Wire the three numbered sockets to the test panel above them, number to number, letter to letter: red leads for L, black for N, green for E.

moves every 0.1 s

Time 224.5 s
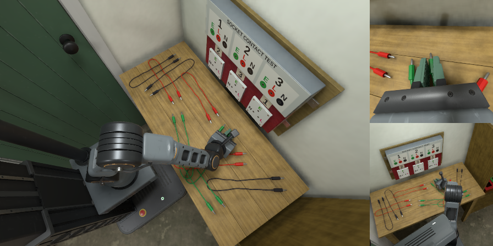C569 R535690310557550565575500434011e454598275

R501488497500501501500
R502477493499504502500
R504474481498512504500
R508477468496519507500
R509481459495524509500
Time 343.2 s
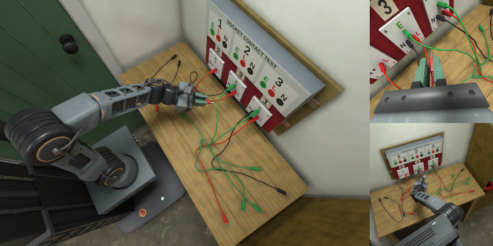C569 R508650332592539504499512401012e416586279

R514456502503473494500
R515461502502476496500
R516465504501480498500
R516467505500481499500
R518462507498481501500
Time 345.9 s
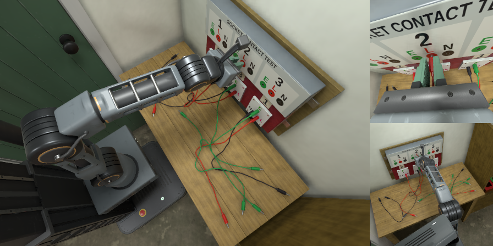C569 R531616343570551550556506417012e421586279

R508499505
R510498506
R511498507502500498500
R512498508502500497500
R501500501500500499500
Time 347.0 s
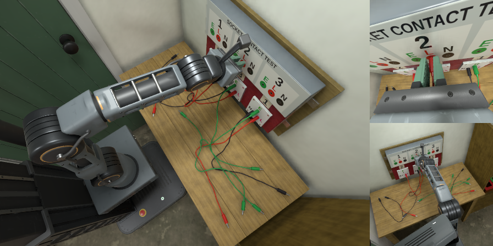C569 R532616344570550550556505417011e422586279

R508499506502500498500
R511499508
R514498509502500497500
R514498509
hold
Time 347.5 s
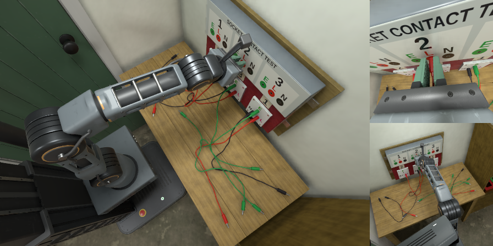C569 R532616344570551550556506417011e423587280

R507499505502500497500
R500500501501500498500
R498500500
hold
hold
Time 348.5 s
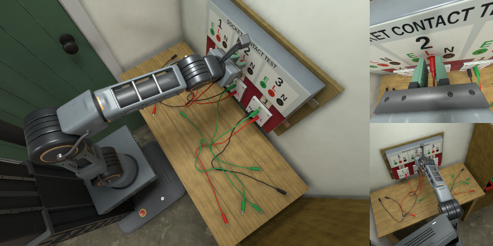C569 R532616344571549551556505417018e422586279

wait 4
R500500499
hold
R500500499
hold
hold
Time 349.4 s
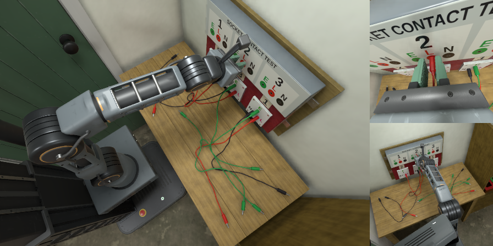C569 R532616344570549551556506417018e422586279

R490495496500499500500
R479490492499496500500
R465492493498489500500
R456502499498483501500
R450512506498477501500
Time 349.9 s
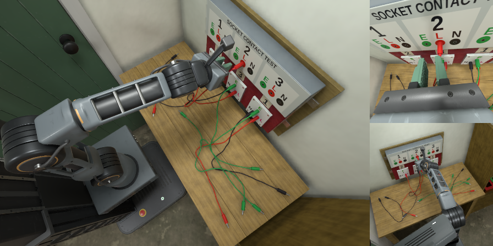C569 R518614341562551560568504427018e411586273

R448520511498472501500
R451527513498470501500
R453532514499469500500
R455536514500469500500
R457538514500470500500
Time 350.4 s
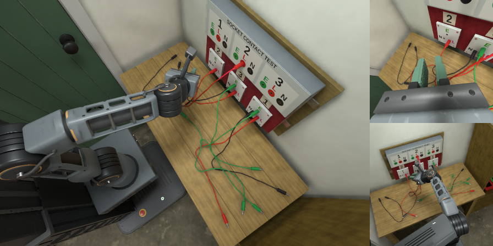C569 R491629347522553582596502473018e405586270

R459540514500470500500
R459541514500469500500
R459543513501469500500
R459544513501469500500
R460545513501469500500
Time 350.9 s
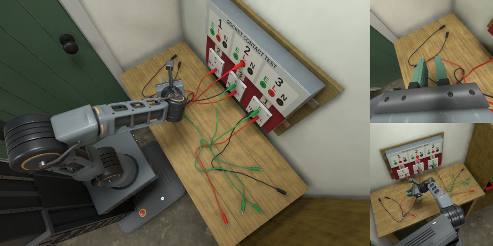C569 R468652354475552582596501529018e416586276

R461547512501469500500
R464547511501472500500
R469546509501476500500
R479538506501485500500
R488529504501493500500
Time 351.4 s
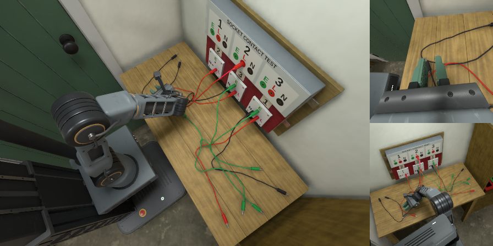C569 R451676359441550563573500568018e433591290

R495516502
hold
hold
hold
R492505501499500500506
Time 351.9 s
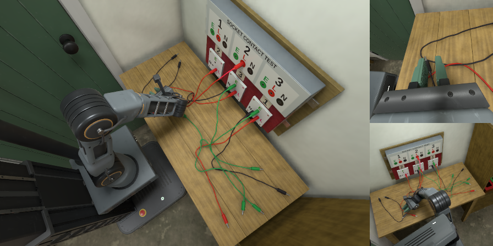C569 R449680359440550562572499569018e435592293

R485512501
R486518501500499500500
R492521500
R497517500
R500511499
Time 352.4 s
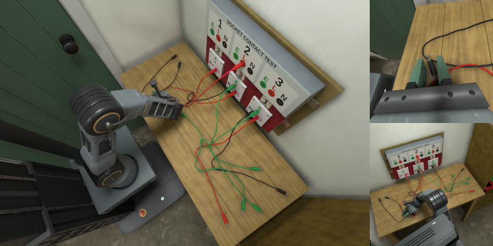C569 R444689360439550562571500570024e438594297

R501505499
hold
R500501500499500500500
hold
hold
R500501500500500500475
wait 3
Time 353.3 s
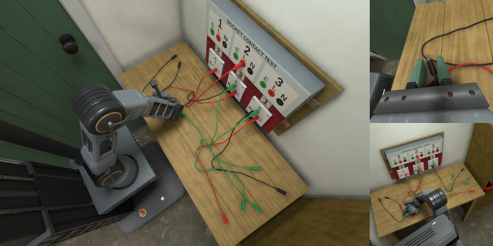C569 R444690359439550562571500570024e439595298

hold
hold
hold
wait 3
R500499499
R501490499
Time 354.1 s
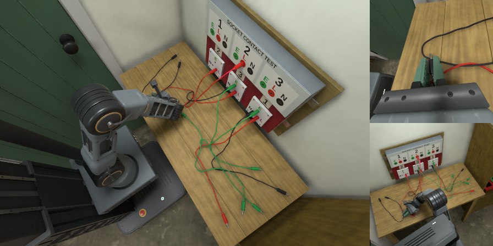C569 R444689359439550562571500570011e439595297

R503477497500502500500
R510467490500508500500
R519460482500513500500
R527455475500518500500
R531455471500521500500
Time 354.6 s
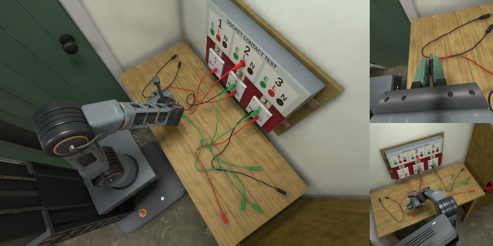C569 R454669351455550574585500552011e426587283

R535455468500523500500
R538457467501523500500
R540458467501524500500
R540460467500524500500
R542460467500524500500
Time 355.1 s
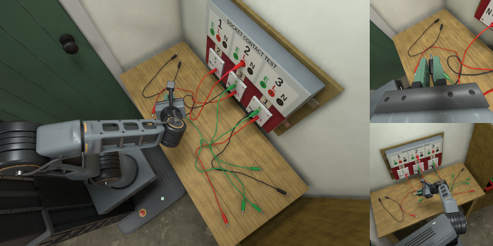C569 R476646333491550586599500510011e406586272

R545461467500525500500
R547463468500525500500
R549464469500525499500
R553466471500526499500
R556469473501527500500
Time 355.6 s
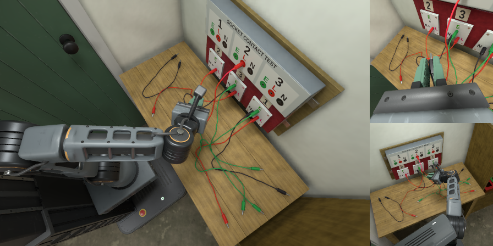C569 R502626317532550581593499464011e403586273

R560473476501527500500
R563475478500527500500
R563479481500526499500
R562483483500526499500
R557488487501523499500
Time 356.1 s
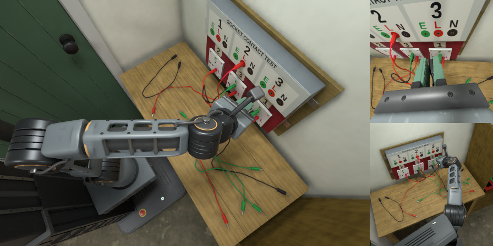C569 R536614307566549557566500425011e417586273

R549494491501519498500
R535503496500513499500
R522509501500507499500
R510507502
hold
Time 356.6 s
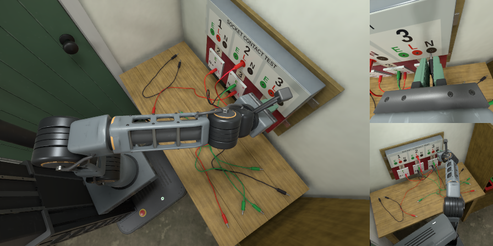C569 R549616306575547546553500415011e427587275

hold
hold
hold
R501500500
R503501501500500501500
R504502501
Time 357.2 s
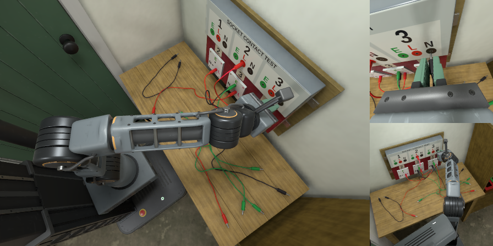C569 R550616306575548546553500415011e428587275

R505502501499501501500
R505501502
R505500503
R505500503
R505500503
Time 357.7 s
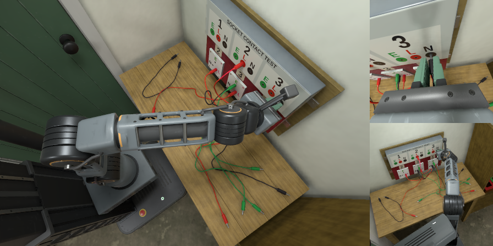C569 R552617307575549545552500414011e431588275

R505500503
R505500503
R506500503
R506499504
R507499504501500499500
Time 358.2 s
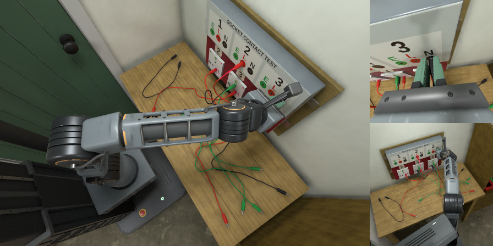C569 R554617309574550545552500415011e433589276

R508499505
R509499505501500498500
R509498505
R511498506501500497500
R513498507
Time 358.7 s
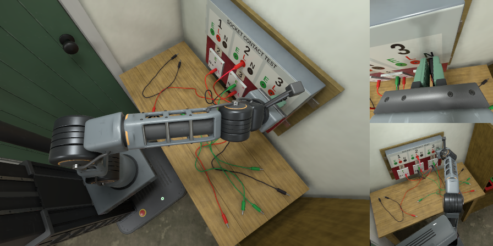C569 R555617309574550545552500415011e435589276

R515498509
R502500501500500499500
hold
hold
R503500502
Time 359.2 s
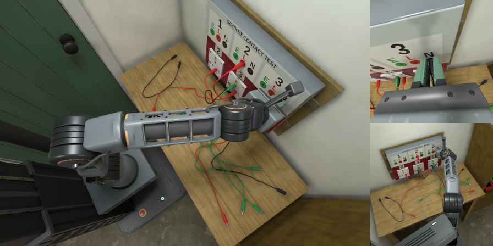C569 R555617309574550545552500415011e434589276

hold
hold
R501500500500500500500
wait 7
R500500500500500500510
R500500500500500500507
hold
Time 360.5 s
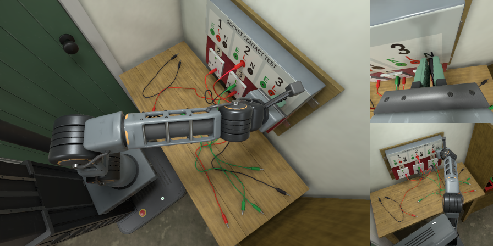C569 R555617309574550545552500415011e434589276

hold
hold
hold
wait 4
R500500500501500499500
R500500501
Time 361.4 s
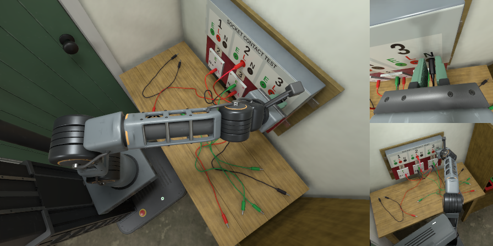C569 R555617309574549546552500415018e434589276

hold
hold
R499498500
R494491500500500499500
R486482503500498499500
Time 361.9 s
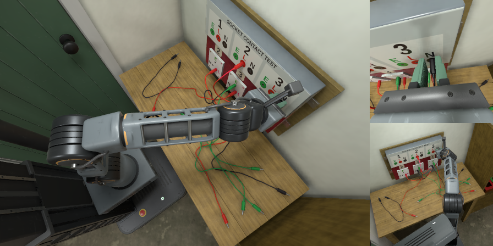C569 R554615309575548546552500415018e433589276

R475479515500494499500
R466480529500491498500
R459487541500488498500
R455495548500486499500
R457503551500486499500
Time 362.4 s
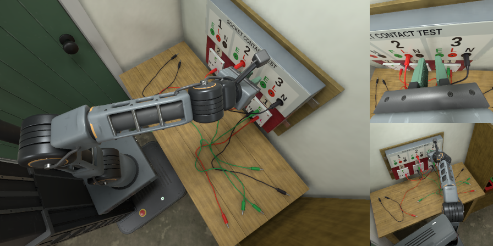C569 R534607326567546559567498426018e419586275

R458510552501486499500
R460519552501485499500
R462526551500485500500
R465532549500486500500
R468537547500487501500
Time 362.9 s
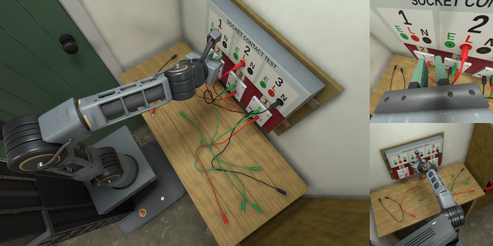C569 R512618353550545574584497446018e414586275

R470542546499488501500
R472543545499488501500
R472545544499488502500
R473547543498488502500
R474547542498488501500
